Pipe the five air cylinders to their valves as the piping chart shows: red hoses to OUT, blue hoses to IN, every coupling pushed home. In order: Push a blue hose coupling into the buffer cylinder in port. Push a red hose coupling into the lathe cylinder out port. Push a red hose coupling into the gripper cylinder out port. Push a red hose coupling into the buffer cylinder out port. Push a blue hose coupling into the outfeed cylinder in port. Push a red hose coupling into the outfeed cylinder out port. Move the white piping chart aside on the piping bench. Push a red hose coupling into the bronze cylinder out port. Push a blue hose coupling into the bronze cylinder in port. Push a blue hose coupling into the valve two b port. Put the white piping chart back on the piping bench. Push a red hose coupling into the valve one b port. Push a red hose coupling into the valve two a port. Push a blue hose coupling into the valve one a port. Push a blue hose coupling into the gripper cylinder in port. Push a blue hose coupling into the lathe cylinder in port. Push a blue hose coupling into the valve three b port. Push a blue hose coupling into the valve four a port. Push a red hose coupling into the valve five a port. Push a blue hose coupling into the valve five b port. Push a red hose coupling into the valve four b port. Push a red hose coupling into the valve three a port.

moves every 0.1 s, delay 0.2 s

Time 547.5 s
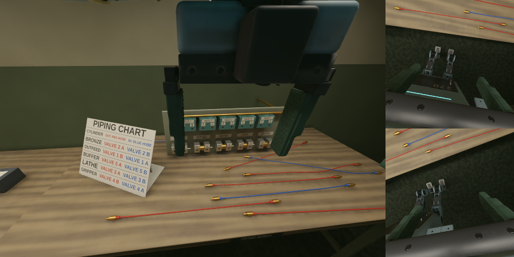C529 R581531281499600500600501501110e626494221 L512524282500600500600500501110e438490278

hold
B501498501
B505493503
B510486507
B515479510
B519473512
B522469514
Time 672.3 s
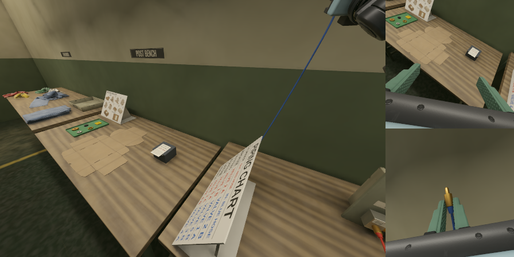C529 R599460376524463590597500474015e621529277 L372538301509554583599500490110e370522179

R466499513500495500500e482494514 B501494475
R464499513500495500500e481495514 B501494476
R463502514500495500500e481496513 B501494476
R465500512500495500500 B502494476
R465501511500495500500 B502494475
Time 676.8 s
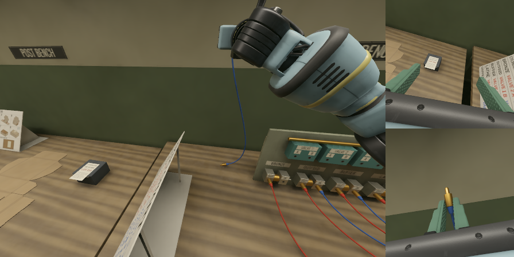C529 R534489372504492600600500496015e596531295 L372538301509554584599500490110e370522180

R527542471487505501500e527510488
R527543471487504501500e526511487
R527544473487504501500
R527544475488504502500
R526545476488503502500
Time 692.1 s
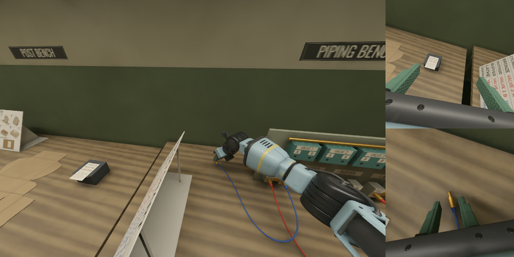C529 R535626390476586544588500547034e584574297 L372538301509554584599500490110e370522180

R500500500500499500500
R500501500
hold
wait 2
R501508500500498500496
R501517501500497499500
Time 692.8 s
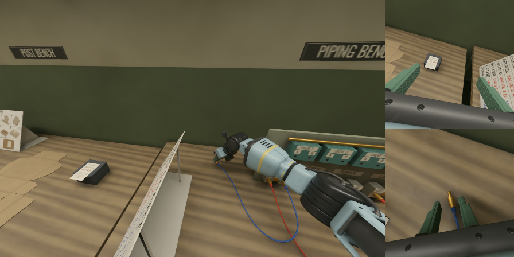C529 R535626390476586544588500548034e584574297 L372538301509554584599500490110e370522180

R500519501500497499500
R500515501
R500510500
R500505500
hold
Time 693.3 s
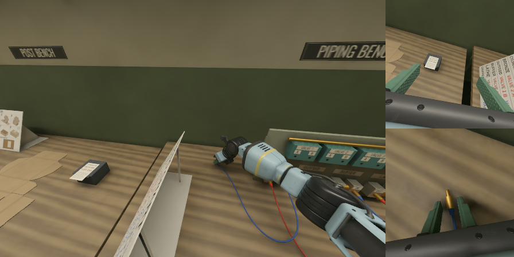C529 R535634390475587543586500551030e581578297 L372538301509554584599500490110e370522180

R500501500
R500500500500500500470
hold
hold
hold
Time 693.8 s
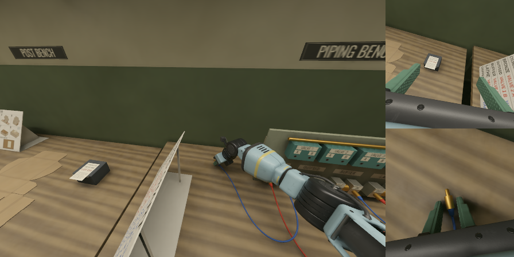C529 R535635390475587543586500551015e581578297 L372538301509554584599500490110e370522180

hold
hold
R500489500
R501477498e511488502
R504466490500502500500e525484498
R508463479500503500500
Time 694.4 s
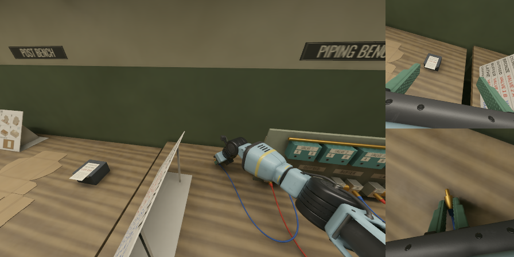C529 R535630390475587543586499551014e583575297 L372538301509554584599500490110e370522179

R513468467500504500500
R516476458499505500500
R518483454499506500500
R518484454499506500500
R518485453499506501500e537493476
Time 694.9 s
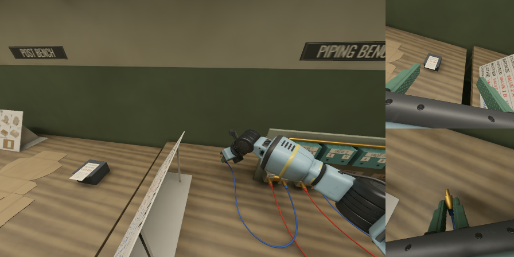C529 R543614372479586546590499543014e606571289 L372538301509554584599500490110e370522179

R518485453499506500500e534491475
R518485453499506500500e531491475
R518485453499506500500
R518485453499506500500
R518484454500506500500
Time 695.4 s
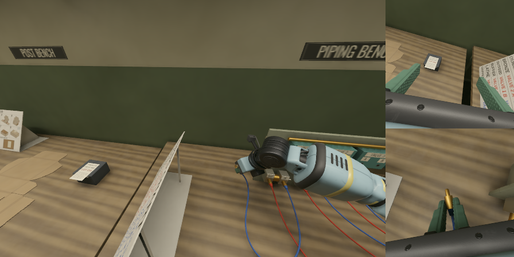C529 R553606346484587547595500533014e624567275 L372538301509554583599500490110e370522180

R521484455500507500500
R524484456499507500500
R529484459499507500500
R533485462499507500500
R538485467499507500500
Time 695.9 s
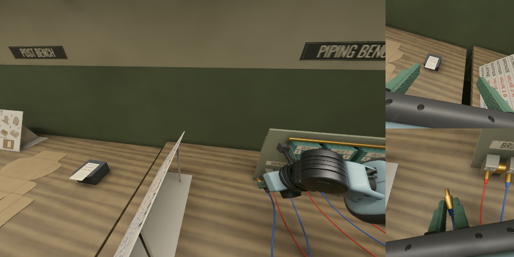C529 R565597322490586549598500520014e638561257 L372538301509554584599500490110e370522179

R541484471499507500500
R545485476500507500500
R547486481500507499500
R549487485499506499500
R550487489500506500500
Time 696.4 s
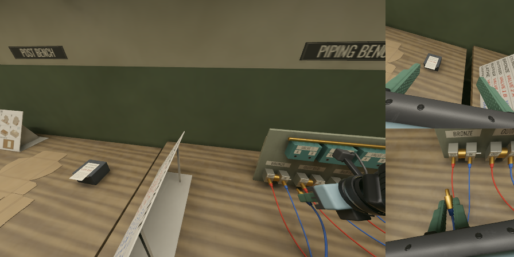C529 R588589307496587550600500507014e647549228 L372538301509554584599500490110e370522180

R551487491500507500500e497487456
R551487492500507500500e495491463
R551487494500507500500e495493468
R550489497500507499500e495494479
R548489506500507499500e498498494
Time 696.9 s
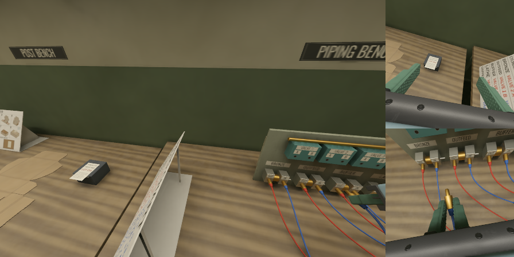C529 R616582302502587550600501495014e645542204 L372538301509554584599500490110e370522180

R543491518500508500500e502502512
R529499533500507500500e506508531
R515507545500504499500
R508513547500502499500
R506515542
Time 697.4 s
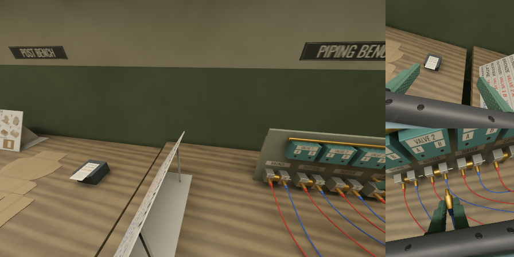C529 R635580315508587549599500483014e647544214 L372538301508554584599500490110e370522180

R505513533
R503510524
R501505513
hold
hold
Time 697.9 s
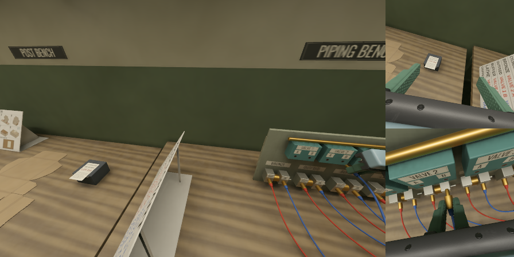C529 R637586331509587549598500483014e647549228 L372538301509554583599500490110e370522179

R500500500
hold
R501499502
R502498504
R503498504
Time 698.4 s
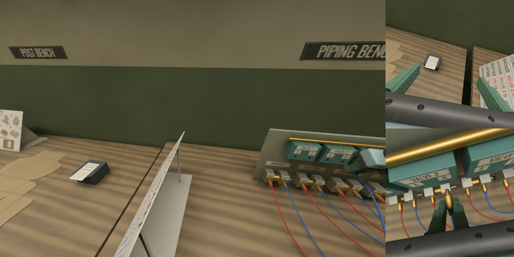C529 R638586331509587549598500482014e647549229 L372538301509554584599500490110e370522179

R503499505
R502499505
R501499505
R501499506
R501500506
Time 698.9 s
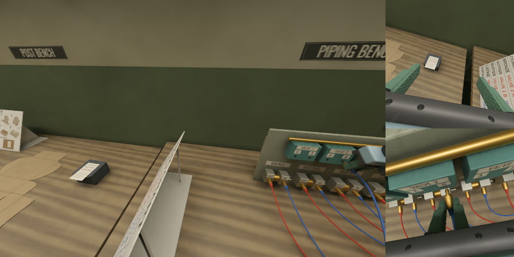C529 R639585334509587549598500483014e646550231 L372538301509554584599500490110e370522179

R501500505
R501500505
R501500507
R502501508
R502501509
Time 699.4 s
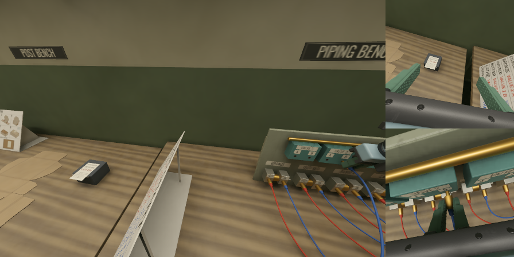C529 R639585336509587548598500482014e646551235 L372538301509554584599500490110e370522180

R502501509
R502501511
R503501512
R503501513
hold
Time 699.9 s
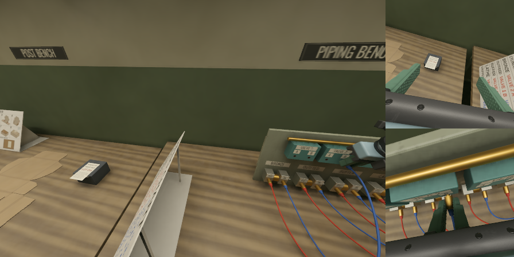C529 R640585339509588547598500483014e645552238 L372538301509554584599500490110e370522180

R502501508
R501501507
hold
hold
hold
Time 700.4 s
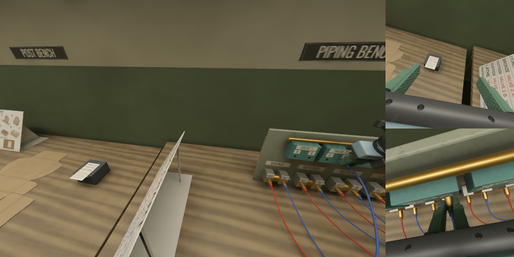C529 R640585339509588547599499483014e645552238 L372538301509554584599500490110e370522180

R501501503
R500501500502500500520
R500501499
hold
R500499499
hold
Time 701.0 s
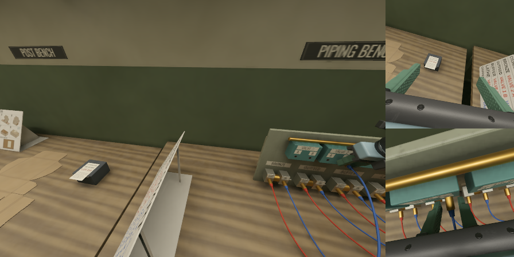C529 R640585338509587549599500483034e646551236 L372538301509554584599500490110e370522179

hold
R500499499
R499491495
R496481490
R486472485500500502500
R473470483500500503503
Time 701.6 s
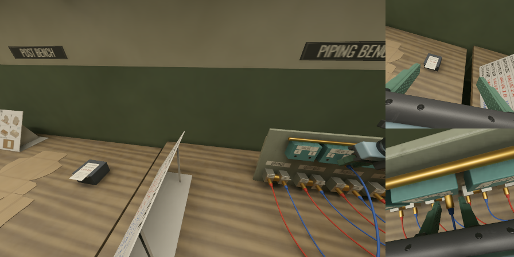C529 R639582336509587549598500483034e646550234 L372538301509554584599500490110e370522179

R461476488501500504500
R453485493501500505500
R449490496501500505500
R448492497501500505504e498499514
R448492497501500506500
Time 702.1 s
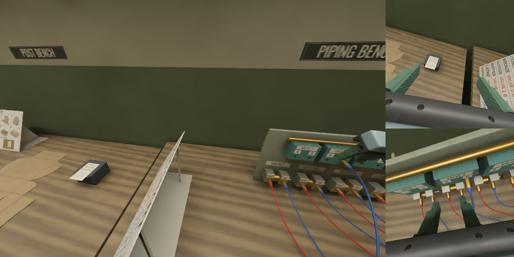C529 R621570330503586550598507483037e646549236 L372538301509554584599500490110e370522180

R448491496501499506500
R448492496501499506500
R448492497501500506504
R448492497501500506500
R448491497501500506500
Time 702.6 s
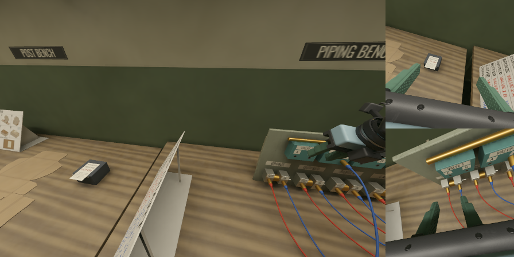C529 R592565328494585552597517483045e642550248 L372538301509554584599500490110e370522180

R448491497501499505500e484497534
R448492497501499505504
R448491496501500506500
R449491496501500506500
R449491496502500506500
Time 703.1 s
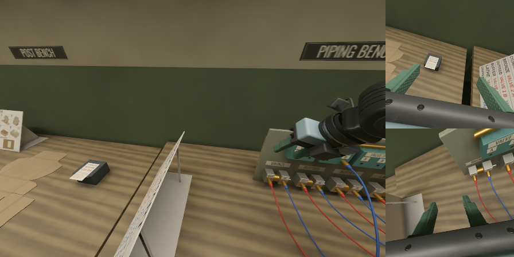C529 R563560326485583554595527484049e632549267 L372538301508554584599500490110e370522180

R448491497502499506505
R448492497501499505500e468491532
R448491497501500505500
R448491496501500506500
R448491496501500506504
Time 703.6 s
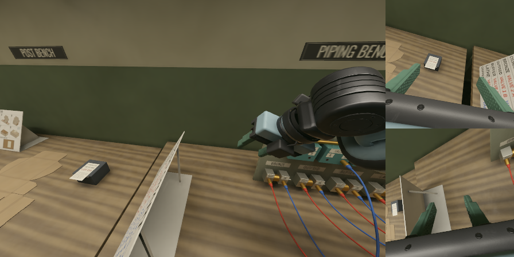C529 R535556324477580556592537485054e615545286 L372538301508554584599500490110e370522179

R449491496501500506500
R448491497502499506500
R448496497502499505500
R450502498501500505500e460496514
R458514500e468503510
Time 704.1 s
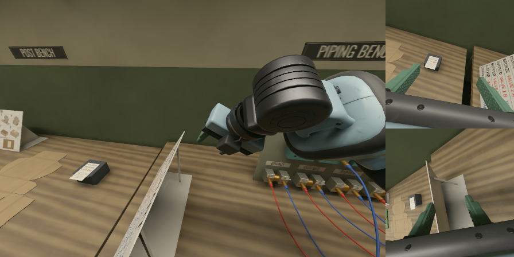C529 R506551322469575558587547486058e591542298 L372538301508554584599500490110e370522180

R468525502501500502500e477511507
R479527503
R487521502
R494511501
hold
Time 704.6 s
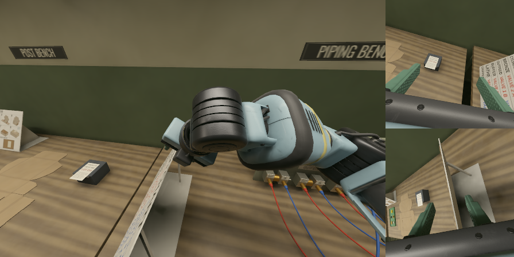C529 R488561322466573559585551486058e579546302 L372538301509554583599500490110e370522179

hold
hold
R497504496499500500500
R493509492
R489516492498499500500
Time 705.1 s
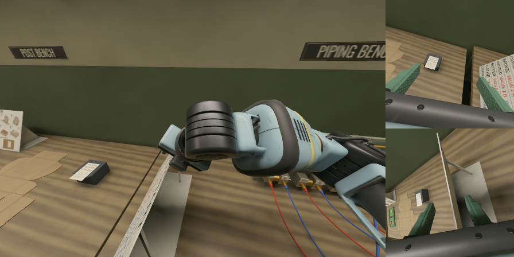C529 R487563322466574558585551486058e578547302 L372538301509554584599500490110e370522179

R487521494
R488522502
R490519510
R493515511
R496511508
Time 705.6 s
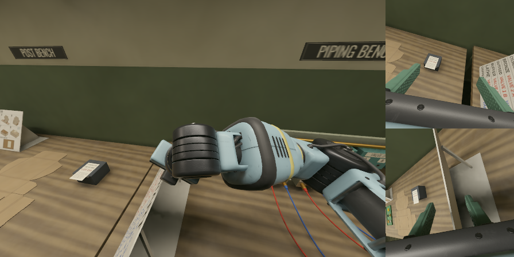C529 R481573321465575557585550486058e574553303 L372538301509554584599500490110e370522180

R498506504
hold
R500500500
R500500500500500500460
R500500500500500500460
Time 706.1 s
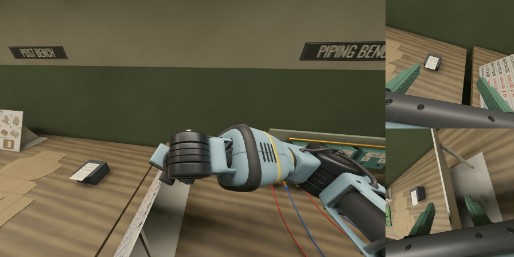C529 R479576323465575557585550486058e573555303 L372538301509554584599500490110e370522180

R500500500500500500460
R500500500500500500460
hold
hold
hold
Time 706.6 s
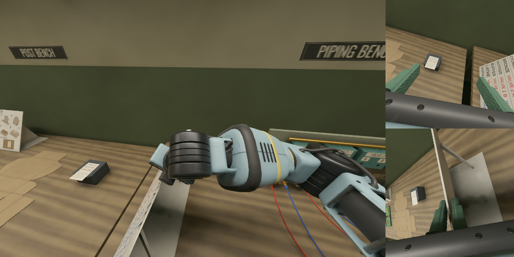C529 R479576323465574557585551486003e573555303 L372538301509554584599500490110e370522180

hold
R500493500
R501486502499499501500e502489500
R508480508500494501500
R517481514501488501500
R523489518501484501500
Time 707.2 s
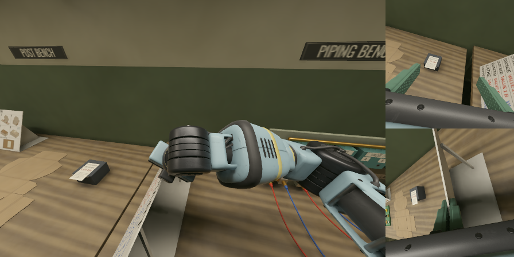C529 R480573324464575555586550488003e576551302 L372538301509554584599500490110e370522179

R524496520501483501500
R524499519501483501500
R524499519501484501500
R524500519501484501500
R524499519502483501500
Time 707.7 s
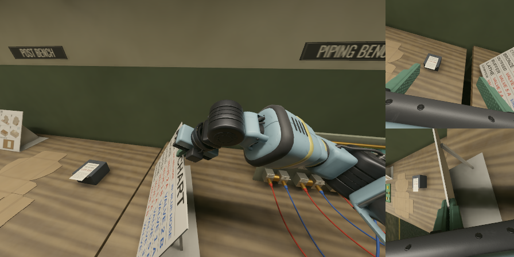C529 R492569334448575541585550515003e594555298 L372538301509554584599500490110e370522179

R523500519501483501500
R522499518501484501500
R521499518501483501500
R520500517501483501500
R520500517501483501500
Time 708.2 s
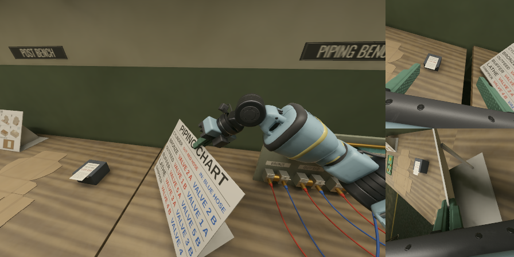C529 R505569344437574523575551542003e600559294 L372538301509554584599500490110e370522179

R520500518501483500500
R520500518500483500500
R519502517500484501500
R516508514501487501500
R512514510501491501500
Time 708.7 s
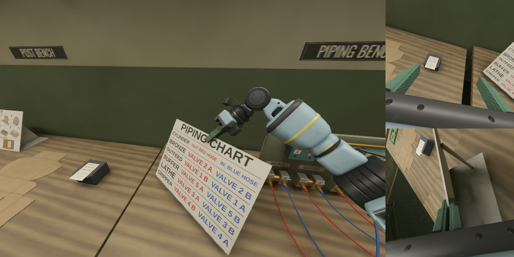C529 R516569354434575500557551565003e595558297 L372538301508554584599500490110e370522179

R506515505500495501500
R501512501
R500507499
hold
hold
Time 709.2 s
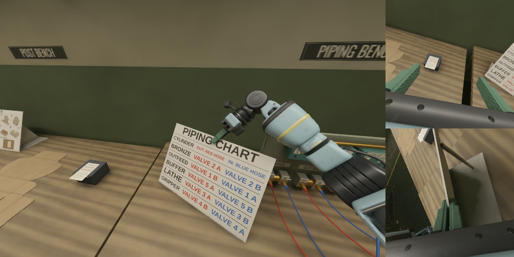C529 R520575357434574492548550572003e593560297 L372538301509554584599500490110e370522179

hold
R500499500500501501500
hold
R500499500
R500499500500500501500
R500500500500499500531
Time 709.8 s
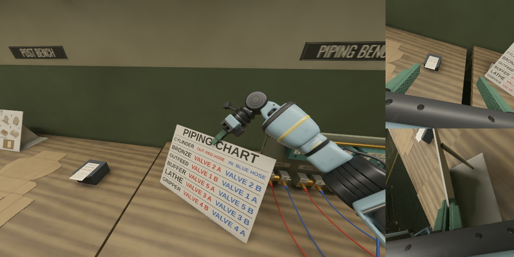C529 R520576357434575493549550572003e593560297 L372538301509554584599500490110e370522180

R500500500499499501500
R500500500499499501500
hold
hold
hold
